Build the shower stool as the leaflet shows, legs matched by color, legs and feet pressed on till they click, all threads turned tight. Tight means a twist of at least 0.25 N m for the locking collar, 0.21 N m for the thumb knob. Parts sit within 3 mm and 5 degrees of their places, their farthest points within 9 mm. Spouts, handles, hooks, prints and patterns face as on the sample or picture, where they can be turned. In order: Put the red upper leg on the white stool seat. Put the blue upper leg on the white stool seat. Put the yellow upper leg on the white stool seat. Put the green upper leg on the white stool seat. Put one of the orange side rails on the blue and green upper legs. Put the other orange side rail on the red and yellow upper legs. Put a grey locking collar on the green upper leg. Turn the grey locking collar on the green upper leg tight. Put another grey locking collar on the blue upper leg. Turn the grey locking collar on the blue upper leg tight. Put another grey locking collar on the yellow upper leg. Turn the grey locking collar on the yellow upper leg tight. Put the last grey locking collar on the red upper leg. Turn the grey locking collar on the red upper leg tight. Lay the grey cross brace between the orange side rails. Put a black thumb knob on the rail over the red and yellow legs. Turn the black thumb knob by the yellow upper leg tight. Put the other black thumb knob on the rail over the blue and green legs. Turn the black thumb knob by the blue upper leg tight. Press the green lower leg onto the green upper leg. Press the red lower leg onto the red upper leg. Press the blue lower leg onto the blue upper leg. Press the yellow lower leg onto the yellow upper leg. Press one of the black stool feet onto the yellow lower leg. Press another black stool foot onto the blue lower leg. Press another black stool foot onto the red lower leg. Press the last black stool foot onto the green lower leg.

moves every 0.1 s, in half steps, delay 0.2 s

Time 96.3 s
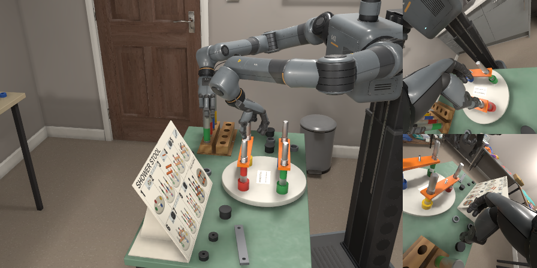C527 R505669627501600500490500400054t516511623i527582625m506582625r487540567e575621707 L539657559500600502413501451051t517487624i527420625m506420624r487460567e581586500

R485556424499510502500 L506510433500462500500e550490461
R488556438499508502500 L506510433498462499500e550490465
R492550458 L506510431498462499500e549490469
R495540475 L506510433500462500500
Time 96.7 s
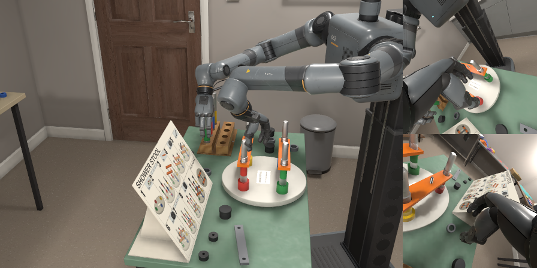C527 R502681610501600500483500401054t516511623i527582625m506582625r487540567e568627696 L540659544499600501431501427051t517487624i527420625m506420624r487460567e593584490

R497522491 L507508435500462500500
L508508433500462500500
L506510433500464500500
L506510433498464499500
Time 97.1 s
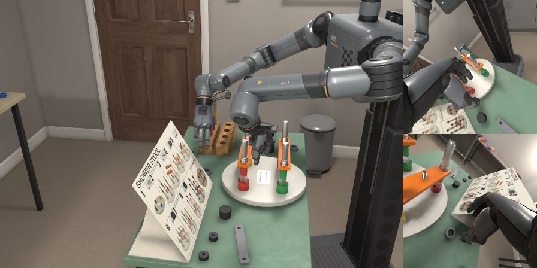C527 R501688604500600500482500402054t516511623i527582625m506582625r487540567e567631690 L542661529499600501455501411051t517487624i527420625m506420624r487460567e604583483

L504510432498462499500
L506510433500462500500
L506510431500462500500
L507510429498462499500e529488494
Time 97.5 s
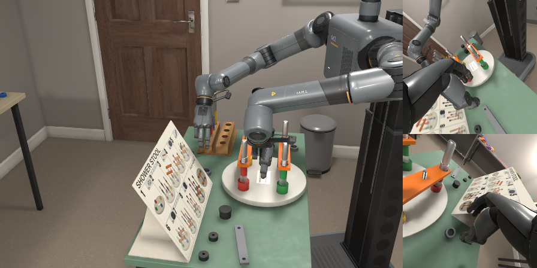C527 R501688605500600500482500402054t516511623i527582625m506582625r487540567e567631690 L543663514499600500482500402051t517487624i527420625m506420624r487460567e614582480

L507512423498466499500
L506512420500472500500
L506512431500482500500
L505508449
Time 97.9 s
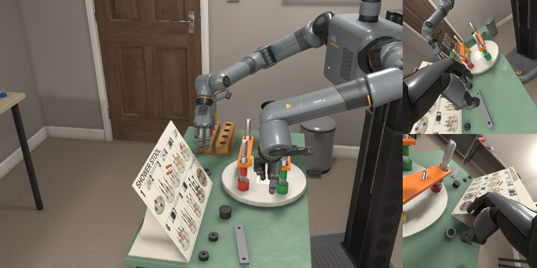C527 R501688605500600500482500402054t516511623i527582625m506582625r487540567e567632690 L545666498500600500509500400051t517487624i527420625m506420624r487460567e621580478

L504504474500498500500
hold
L500500500498500499500
hold
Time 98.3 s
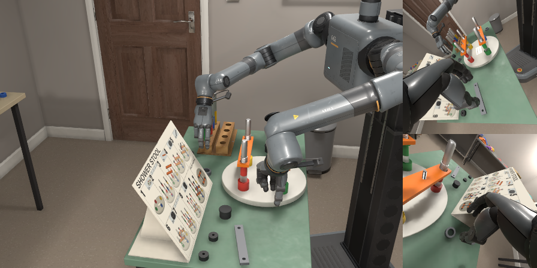C527 R501688604500600500482500402054t516511623i527582625m506582625r487540567e567632690 L546667489500600500515500401051t517487624i527420625m506420624r487460567e623581478

hold
R500518500
R500540500
R500552500
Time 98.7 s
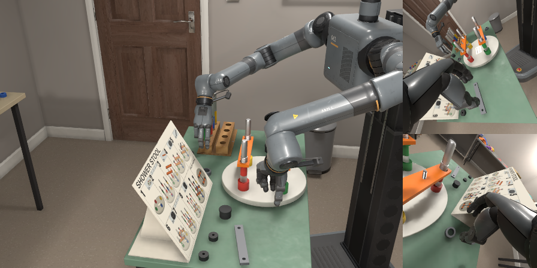C527 R501688605500600500482500402054t516511623i527582625m506582625r487540567e567632690 L545667489500600500515500401051t517487624i527420625m506420624r487460567e623581478

R500554500
R499554502
R500556500
R500556500
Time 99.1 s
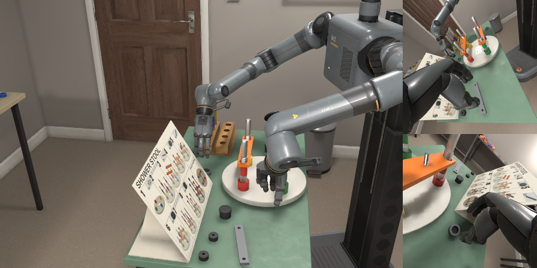C527 R501699605500600500482500402054t516511623i527582625m506582625r487540567e568635687 L545667489500600499515500401051t517487624i527420625m506420624r487460567e623581478

R500556500
R498552501
R499546502
R500536500
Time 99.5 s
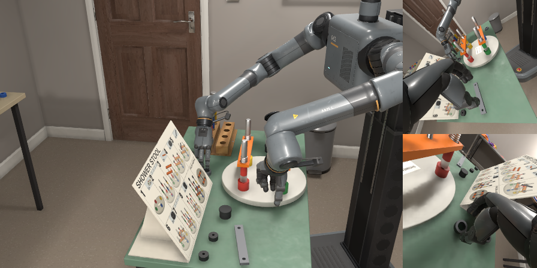C527 R500712605500600500482500402054t516511623i527582625m506582625r487540567e569639683 L545667489500600499515500401051t517487624i527420625m506420624r487460567e623581478

R500528500
R500522500
R502520501
hold
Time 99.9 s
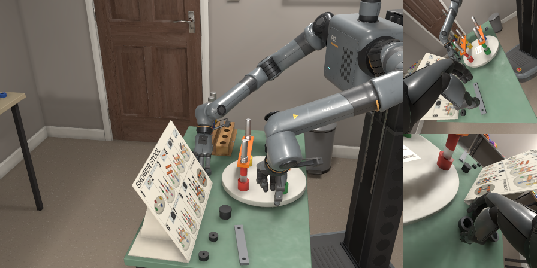C527 R500719605500600500482500402054t516511623i527582625m506582625r487540567e569641679 L545667489500600500515500401051t517487624i527420625m506420624r487460567e623581478

R500502500
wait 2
Rt500504500i500497500m500497500
Rt500509500i499492500m500492500
Rt500512500i499488500m500488500
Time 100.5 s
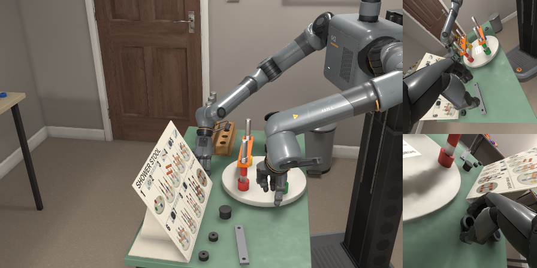C527 R500721605500600500482500402054t516511623i527582625m506582625r487540567e570642678 L545667489500600500515500401051t517487624i527420625m506420624r487460567e623581478

Rt500511500i499488500m500488500
Rt501502500i500498500m500498500
Rt502517496i499493498m500493497r500500498
Rt504533488i499485495m500486493r500500497
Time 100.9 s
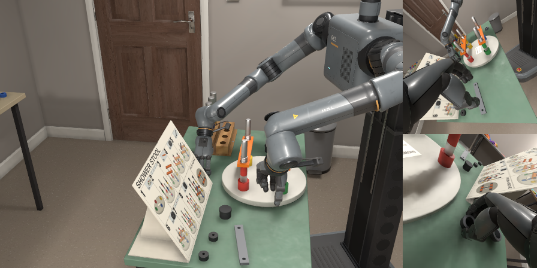C527 R500721605500600500482500402033t516522623i526571625m506571625r487540567e570642678 L545667489500600500515500401051t517487624i527420625m506420624r487460567e623581478

Rt505542482i498479493m500480491r500500497
R500496500t504539483r500500497
R500476500t505541482i498477493m500478492r500500497
R500452500t505539483i498478493m500479492r500500497
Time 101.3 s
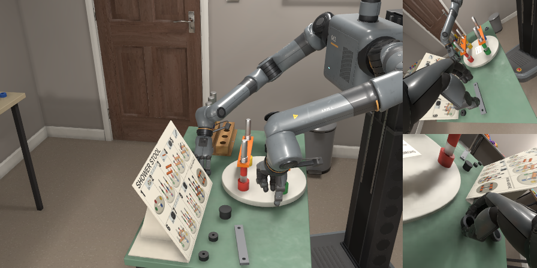C527 R500721605500600500482500402029t517525623i526570624m506571624r487540564e570642678 L545667489500600500515500401051t517487624i527420625m506420624r487460567e623581478

R500426500t504535486i498481494m500480493r500500497e492474533
R500408500t504532488i499483495m500483494
R500398500t503529490i499485496m500484495r500501497
R501394498t503526491i499486496m500485495
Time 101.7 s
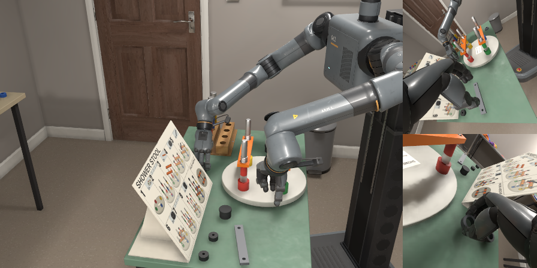C527 R500712605500600500482500402029t516525623i526569624m506571624r487540560e569639683 L545667489500600500515500401051t517487624i527420625m506420624r487460567e623581478

R501392498t503524492i499487496m500486495
R506394495501498498500t503523493i499488497m500487495r500501499
R516396488501494498500t503522494m500487496
R527400481500490500500i499489497m500488496r500501499
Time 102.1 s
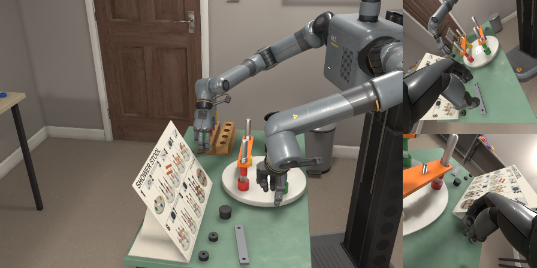C527 R500689605500600500482500402029t516525623i526569624m506571624r487541557e567632689 L545667489500600500515500401051t517487624i527420625m506420624r487460567e623581478

R542408471500488500500
R555420464501488498500t502525493i499488497m500487496e488472505
R568438456501488498500t503527492i499487497
R576452450500486500500t503528491i499486496m500486495
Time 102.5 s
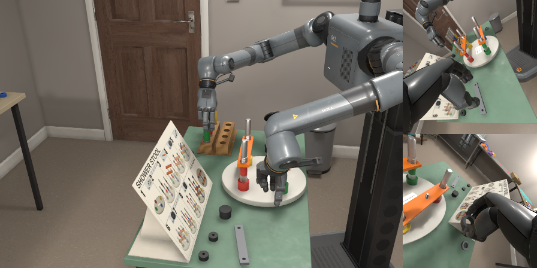C527 R506667601499600500488500401030t517524623i526569624m506570624r486543556e565625692 L545667489500600500515500401051t517487624i527420625m506420624r487460567e623581478

R584466444498486499500
R586478443499488498500t503527491
R588486443501488498500
R589488441500488500500
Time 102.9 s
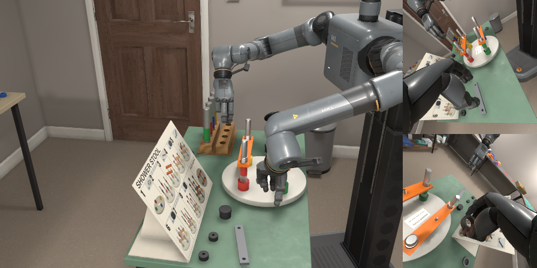C527 R523656590500600500498500400029t516524623i526569624m506571624r486543556e563623692 L545667489500600500515500401051t517487624i527420625m506420624r487460567e623581478

R589490441500488500500
R589494441499488498500t503526492i499487497
R589496441499488498500
R588500443500488500500
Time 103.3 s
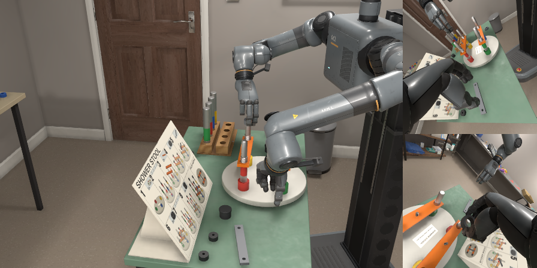C527 R542653578500600501507501400029t516524623i526569624m506571624r486543556e561625686 L545667489500600500515500401051t517487624i527420625m506420624r487460567e623581478

R578508449500490500500
R565516457t502525493m500487496
R542526473498498499500
R520534489t502524493i499488497
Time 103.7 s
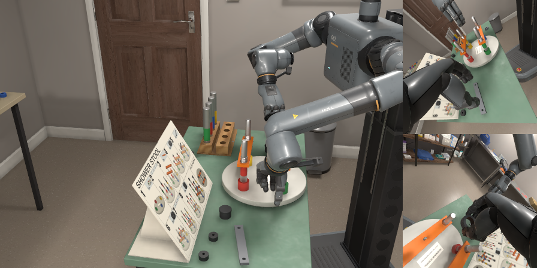C527 R561654566500600501515501401029t516524623i526569625m506571624r486543556e559628676 L545667489500600499515499401051t517487624i527420625m506420624r487460567e623581478

R505524497t503523493
R502508501i499489497m500488496
hold
L500500500
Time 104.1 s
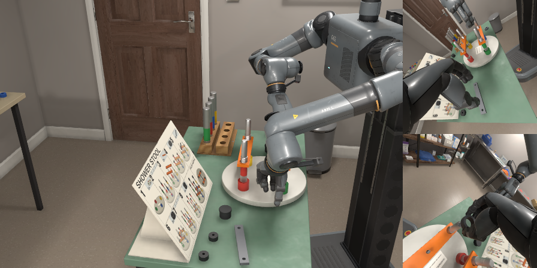C527 R567659562501600500516500401029t516524623i526569625m506571625r486543556e560632673 L545667489500600500515500401051t517487624i527420625m506420624r487460567e623581478

R502502501
R509508505501500502500
R515516507501500504500
R511528505
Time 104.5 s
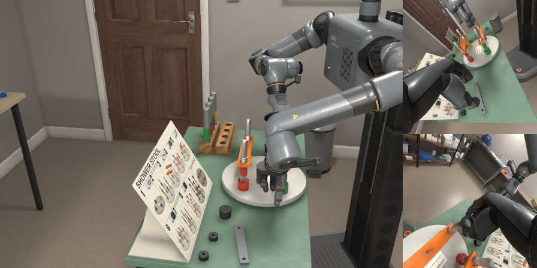C527 R567660562500600500516500401029t516524623i526569625m506571625r486543556e560632673 L545667489500600500515500401051t517487624i527420625m506420624r487460567e623581478

R503540503
R499546502
R500550500
R500550500
